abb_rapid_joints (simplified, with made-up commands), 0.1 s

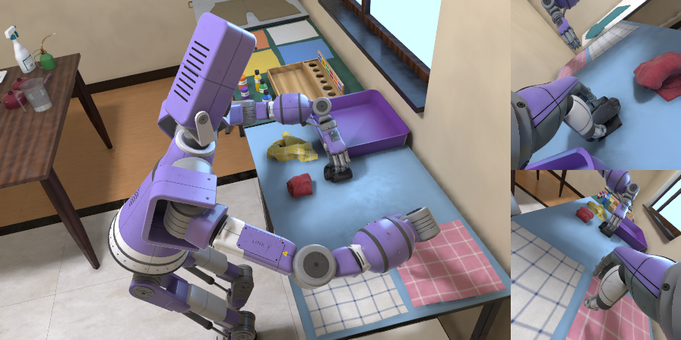R joints 93 25 -58 55 96 -83 -78, 585 -108 854, 0 0 -100, -17 99 0, 48, tips 15 15 124, 21 78 126, 4 79 125, -12 79 122. L joints 56 54 -26 80 96 -74 -73, 497 313 803, 5 -6 -100, -29 95 -7, 40, tips 14 -19 124, 21 -74 125, 4 -74 125, -13 -75 122. Torso joints 405. Base. Camera 302 -881 1876, -6 75 -66, 99 -3 -13
T_ROB_R: MoveAbsJ [92.6,24.7,-58.4,55.3,95.7,-83.4,-77.7], v10, fine, tool0;
T_ROB_R: g_MoveTo 47.8;
T_ROB_R: Set_thumb [15.2,15.4,124.4];
T_ROB_R: Set_index [21.0,77.9,125.5];
T_ROB_R: Set_middle [4.0,78.5,125.2];
T_ROB_R: Set_ring [-12.3,78.6,121.9];
T_ROB_L: MoveAbsJ [55.6,53.9,-26.1,80.0,95.9,-73.7,-72.5], v10, fine, tool0;
T_ROB_L: g_MoveTo 40.0;
T_ROB_L: Set_thumb [14.5,-19.3,124.4];
T_ROB_L: Set_index [21.0,-74.5,125.5];
T_ROB_L: Set_middle [4.1,-74.3,125.2];
T_ROB_L: Set_ring [-12.9,-74.7,122.0];
Set_torso [404.5];
Set_base [0.0,0.0,0.0];

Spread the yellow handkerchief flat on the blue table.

T_ROB_R: g_MoveTo 48.3;
T_ROB_R: Set_thumb [15.4,15.3,124.4];
T_ROB_R: Set_index [21.0,78.1,125.5];
T_ROB_R: Set_middle [4.1,78.8,125.0];
T_ROB_R: Set_ring [-12.3,78.7,121.9];
T_ROB_L: MoveAbsJ [56.3,55.0,-25.8,82.3,95.9,-74.6,-70.2], v100, fine, tool0;
T_ROB_L: g_MoveTo 43.9;
T_ROB_L: Set_thumb [15.5,-17.5,124.4];
T_ROB_L: Set_index [21.0,-76.5,125.5];
T_ROB_L: Set_middle [4.1,-76.4,125.2];
T_ROB_L: Set_ring [-12.9,-76.7,122.0];
